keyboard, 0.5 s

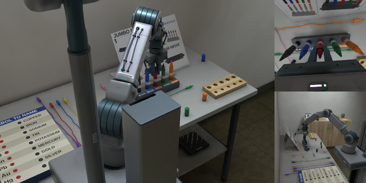R 69 941 1495, -1 100 -1, 84 1 54, 19. Base. Camera 1055, -1 58 82, 100 2 0

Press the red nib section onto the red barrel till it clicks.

> f9 x19
